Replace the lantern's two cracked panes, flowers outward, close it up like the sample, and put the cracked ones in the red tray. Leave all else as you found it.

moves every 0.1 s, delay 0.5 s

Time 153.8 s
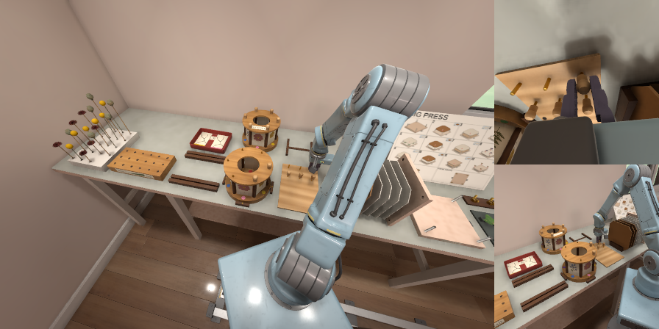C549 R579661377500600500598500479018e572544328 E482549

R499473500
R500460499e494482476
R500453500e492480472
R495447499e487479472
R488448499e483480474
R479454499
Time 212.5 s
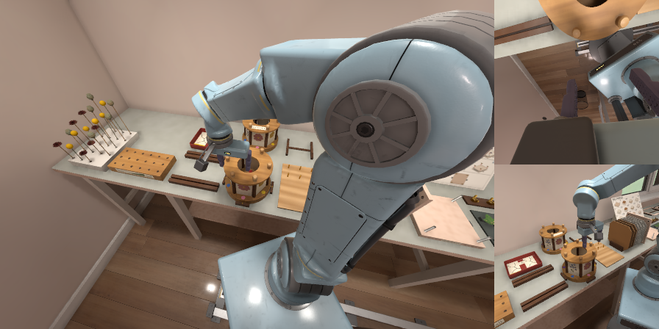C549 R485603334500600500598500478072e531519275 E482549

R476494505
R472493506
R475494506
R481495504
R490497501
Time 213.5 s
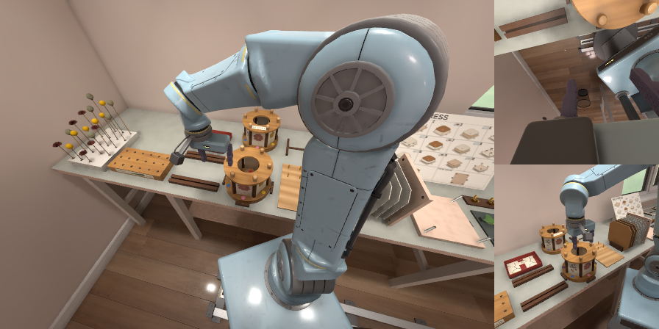C549 R470599336500600499598499478072e530520288 E482549

hold
hold
hold
hold
hold
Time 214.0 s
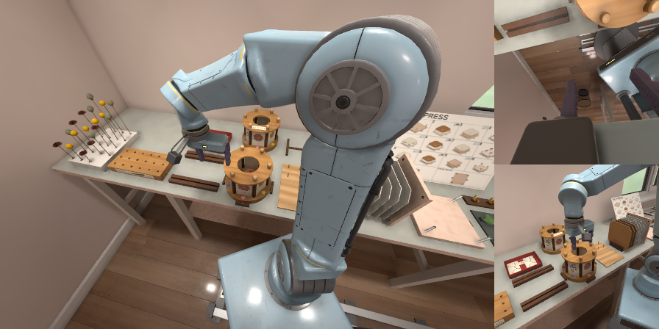C549 R470599336500600499598500478072e530520288 E482549

hold
hold
hold
hold
hold
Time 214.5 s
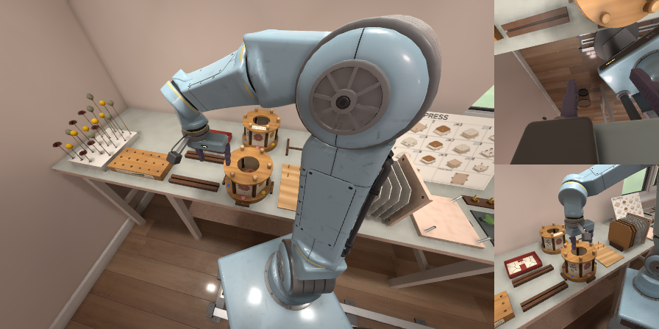C549 R470599336500600499598500478072e530520288 E482549

done
